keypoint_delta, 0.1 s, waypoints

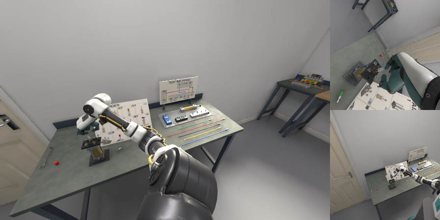R -423 467 442, -16 96 23, -85 -1 -53, 8, tips 18 31 106, 18 64 108, 7 44 74, -10 41 66, -22 39 60. Base. Head -74 35. Camera 1564, 0 57 82, 100 0 0

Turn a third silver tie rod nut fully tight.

R495497524521508473518508479t500500500i500500500m500500500l500500500 B500500500 E505502
